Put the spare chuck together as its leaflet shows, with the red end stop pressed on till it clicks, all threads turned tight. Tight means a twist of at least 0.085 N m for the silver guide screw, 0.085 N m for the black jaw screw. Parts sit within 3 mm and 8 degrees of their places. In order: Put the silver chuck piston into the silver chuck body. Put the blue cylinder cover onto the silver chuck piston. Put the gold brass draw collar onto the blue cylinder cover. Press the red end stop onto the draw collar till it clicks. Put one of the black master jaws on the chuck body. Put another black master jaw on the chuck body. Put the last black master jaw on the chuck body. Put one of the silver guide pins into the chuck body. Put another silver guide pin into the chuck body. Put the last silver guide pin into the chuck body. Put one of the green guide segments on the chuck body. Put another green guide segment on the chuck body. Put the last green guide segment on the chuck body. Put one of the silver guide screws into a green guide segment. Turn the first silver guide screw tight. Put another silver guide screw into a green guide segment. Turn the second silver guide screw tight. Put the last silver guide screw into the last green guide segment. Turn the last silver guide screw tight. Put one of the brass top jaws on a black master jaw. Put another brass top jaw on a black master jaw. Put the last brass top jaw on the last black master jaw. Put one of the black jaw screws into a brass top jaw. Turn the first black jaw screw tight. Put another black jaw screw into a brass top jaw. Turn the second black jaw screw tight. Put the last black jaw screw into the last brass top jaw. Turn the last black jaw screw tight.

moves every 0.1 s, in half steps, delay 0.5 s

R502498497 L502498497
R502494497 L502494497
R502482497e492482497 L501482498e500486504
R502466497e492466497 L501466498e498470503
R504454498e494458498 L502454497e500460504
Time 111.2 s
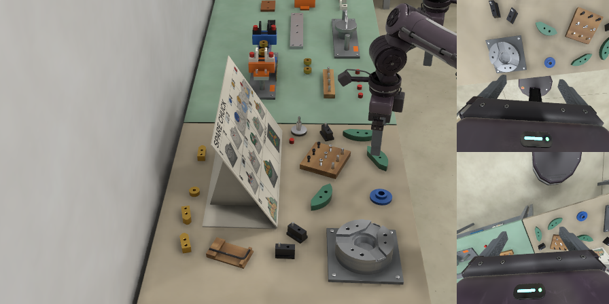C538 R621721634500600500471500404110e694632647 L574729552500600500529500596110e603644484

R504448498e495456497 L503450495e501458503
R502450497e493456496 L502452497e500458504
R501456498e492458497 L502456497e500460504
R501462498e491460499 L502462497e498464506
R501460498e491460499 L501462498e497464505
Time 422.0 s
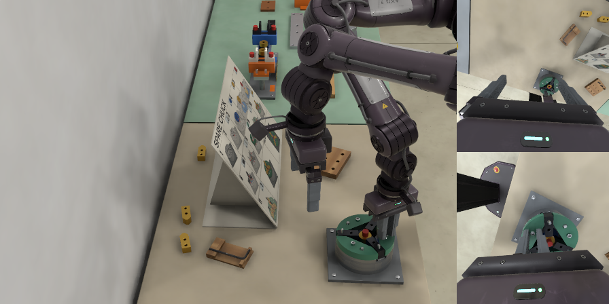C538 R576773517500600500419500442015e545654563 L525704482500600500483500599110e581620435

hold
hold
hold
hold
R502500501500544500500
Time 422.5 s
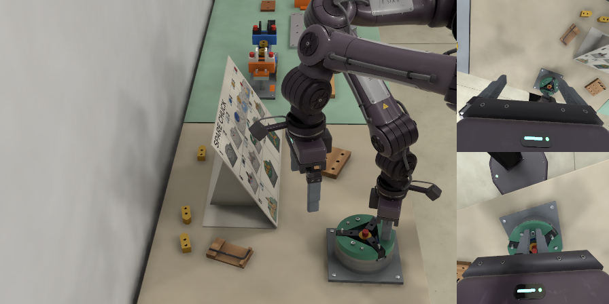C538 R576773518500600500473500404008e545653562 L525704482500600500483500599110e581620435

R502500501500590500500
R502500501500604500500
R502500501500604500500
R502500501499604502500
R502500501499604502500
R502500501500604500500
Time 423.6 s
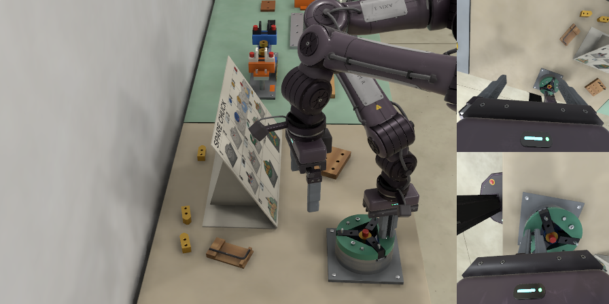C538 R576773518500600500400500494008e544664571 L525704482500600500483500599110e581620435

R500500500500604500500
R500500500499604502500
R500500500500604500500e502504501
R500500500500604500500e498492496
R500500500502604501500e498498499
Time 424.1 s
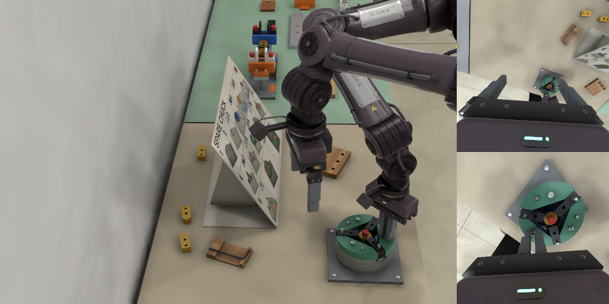C538 R576773518500600500441500581008e545672576 L525704482500600500483500599110e581620435

R501500503502604501500e500500500
R501500503502604501500e501502498
R501500503500604500500e499496502
R501500503500604500500
R501500503502604501500e499498497
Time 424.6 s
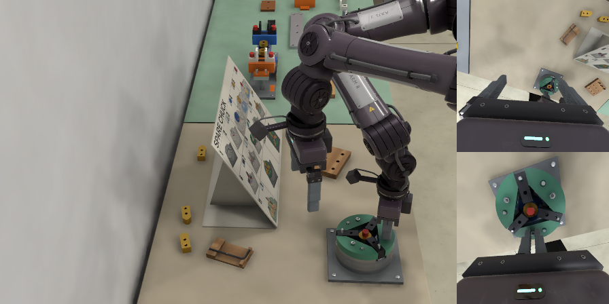C538 R576773518501600500546500589008e547677579 L525704482500600500483500599110e581620435

R501500503502606501500e499496494
R502500501502604501500e499496494
R502500501500604500500e500498500
R502500501500596500510
R502500501500562500507
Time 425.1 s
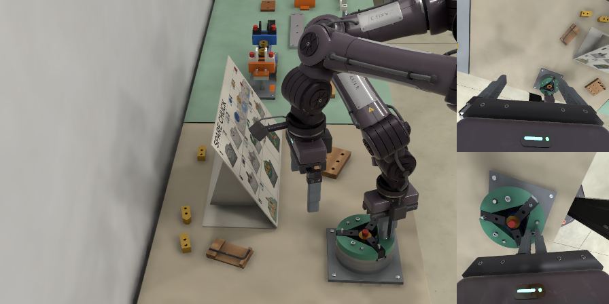C538 R576773517500600500600500508008e547677579 L525704482500600500483500599110e581620435

R502500501500524500500
hold
hold
hold
R503496502500492500500
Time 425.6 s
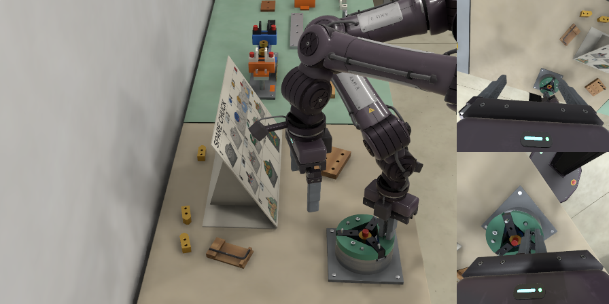C538 R576773518500600500572500431008e547678579 L525704482500600500483500599110e581620435

R502496501499454502500e494480494
R502498501499416502500
R503498499500400500500
R503498499501396498500e494470484
R502500501500396500500
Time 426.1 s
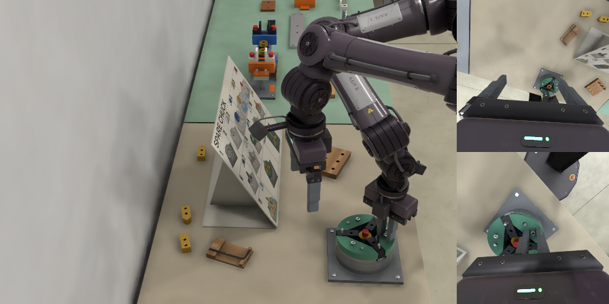C538 R576773518500600501570500429015e547679580 L525704482500600500483500599110e581620435

R502500501500396500500
R504498500500396500500e495466482
R502498501500396500500
R502498501500396500500
R502498501500396500500
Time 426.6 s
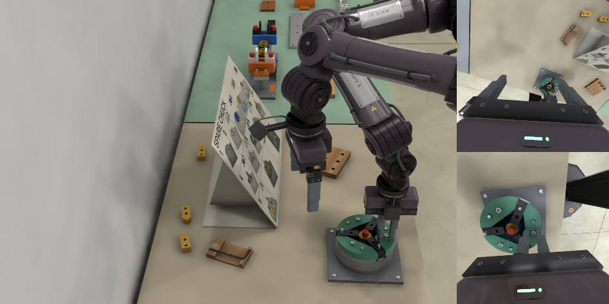C538 R576773518500600500599500513015e545671576 L525704482500600500483500599110e581620435

R502498501500396500500e501464477
R502500501500396500500
R502500501500396500500
R502498501500398500500
R503498502500398500500
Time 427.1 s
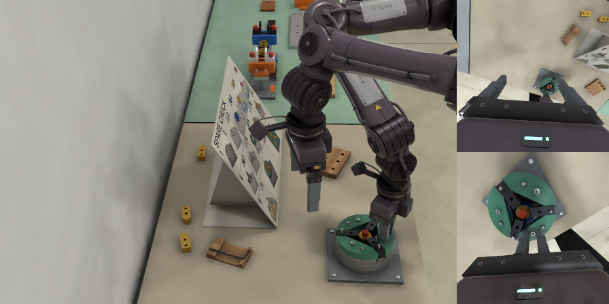C538 R576773518500600500542500591015e544663570 L525704482500600500483500599110e581620435

R502498501498396499500e502488494
R502498501498396499500e498506506
R502500501500396500500
R502500501500396500500e500500500
R503498499500396500500e498504506
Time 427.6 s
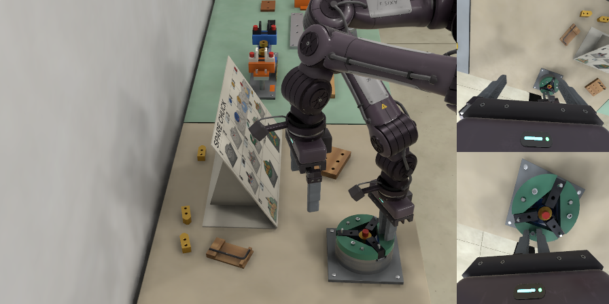C538 R576773518500600501446499584015e545654563 L525704482500600500483500599110e582620435

R502500501500398500500e498504506
R501500503500396500500e500496500
R502498501500396500500e500496500
R502498501500396500500e498504506
R502500501500396500500e500498500
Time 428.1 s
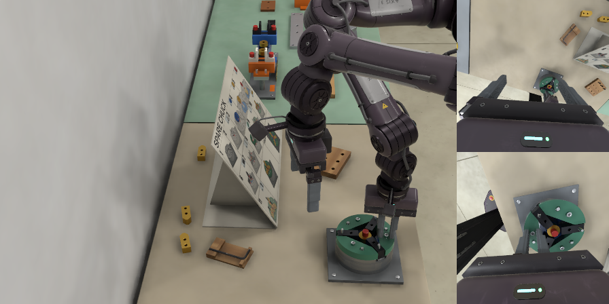C538 R576773517500600500400500509015e545654563 L525704482500600500483500599110e581620435

R502500501500404500500
R503500499500442500500
R503500502500480500485
R502500501500496500500
R502500501500496500500
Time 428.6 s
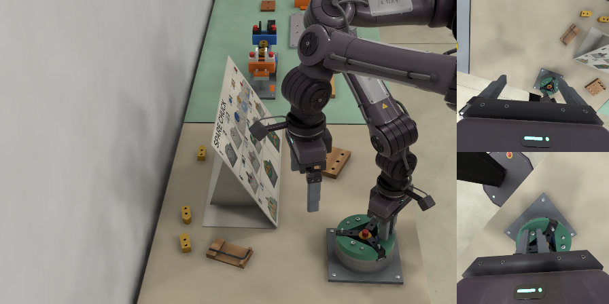C538 R576773518500600500439500421015e545654563 L525704482500600500483500599110e581619435

hold
hold
hold
hold
R502500501500546500500
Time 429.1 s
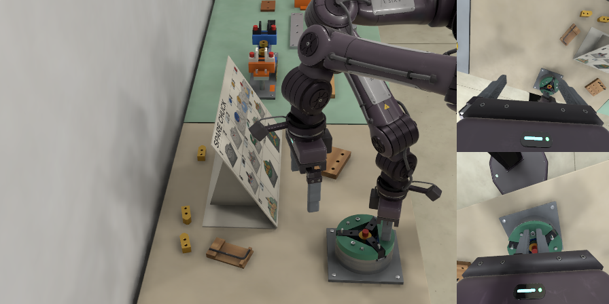C538 R576773518500600501473500404008e546651561 L525704482500600500483500599110e581619435

R502500501500590500500
R502500501500602500500
R502500501500604500500
R502500501499604502500
R502500501499604502500
R502500501500604500500
R502500501500604500500
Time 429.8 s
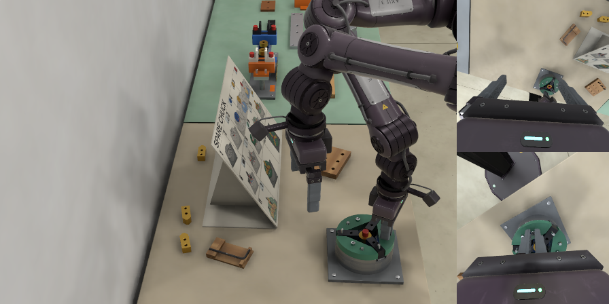C538 R576773518500600501443501418008e545655564 L525704482500600500483500599110e581619435

R502500501500604500500e502528520
R502500501500602500500
R502500501499602502500
R500500500499604502500
R500500500500604500500
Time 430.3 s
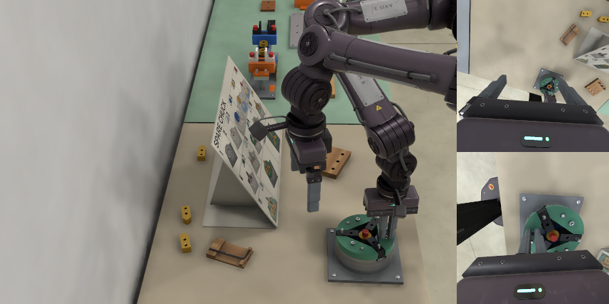C538 R576773518500600501400500505008e545665571 L525704482500600500483500599110e581619435

R500500500500604500500e506524513
R500500500500604500500
R500500500500604500500e501502503
R502500501500604500500
R502500501502604501500e498498499
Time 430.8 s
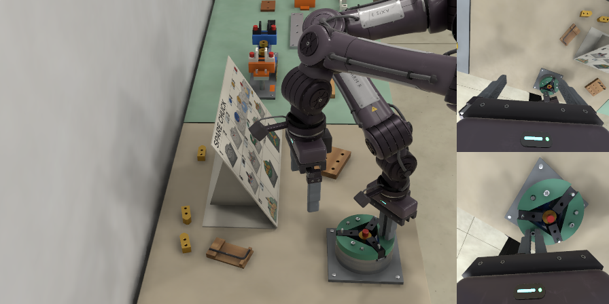C538 R576773518500600500450500587008e546673577 L525704482500600500483500599110e581620435

R502500501502604501500e498494496
R502500501500602500500e500498500
R501500503500604500500e500498500
R501500503500604500500
R501500503500604500500e500496500
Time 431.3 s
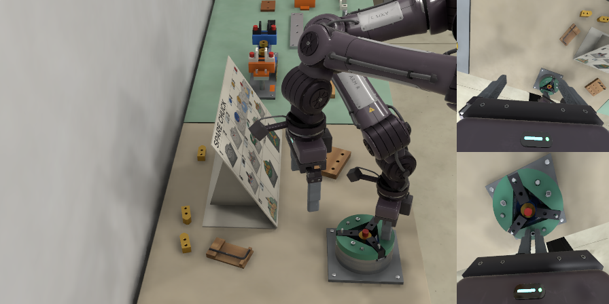C538 R576773518500600500546500589008e547678579 L525704482500600500483500599110e581620435

R502500501500604500500
R502500501500602500500e506516506
R502500501500596500510
R502500501500562500507
R502500501500524500500
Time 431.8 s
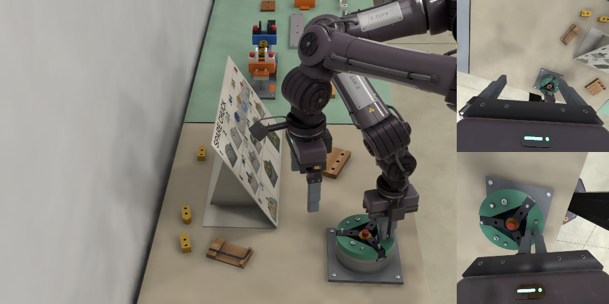C538 R576773517500600500600500498008e547677579 L525704482500600500483500599110e581620435

hold
hold
R502496501e496486495
R502494501500492500500e493472486
R503496499500454500500e490464482
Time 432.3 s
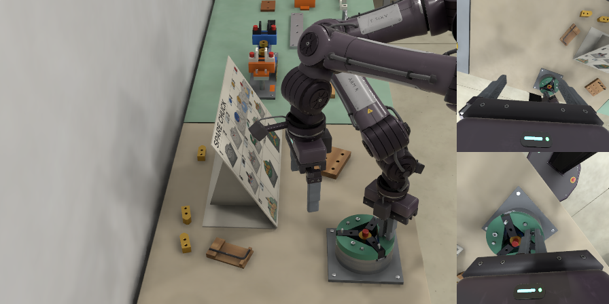C538 R576773518500600500571500430010e548681581 L525704482500600500483500599110e581620435

R504498500500414500500
R502498501500400500500e493468486
R502498501500396500500
R502498501500396500500e496480491
R502498501500396500500
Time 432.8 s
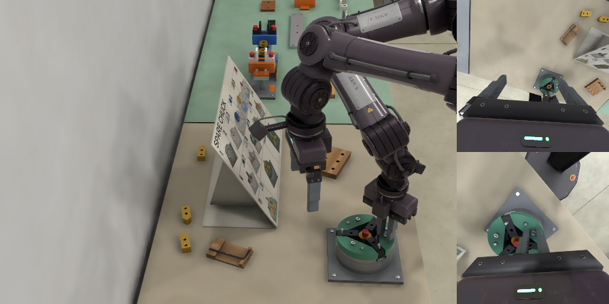C538 R576773518500600500575500433015e546676578 L525704482500600500483500599110e581620435

R502500501500396500500
R503500499500396500500
R502498501500396500500e496466483
R502498501500396500500
R502498501500396500500
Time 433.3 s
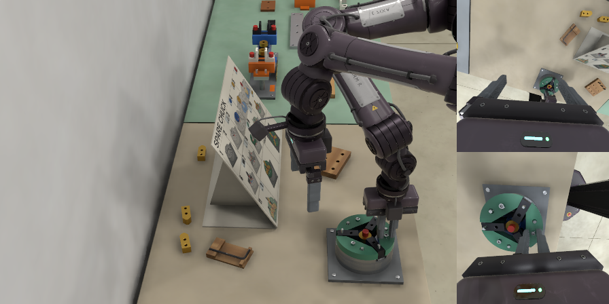C538 R576773518500600500599500514015e545670575 L525704482500600500483500599110e581620435

R504498500500396500500e500468478
R503500502500396500500
R502500501500396500500e504464474
R502498501498396499500
R502498501498396499500e500490500
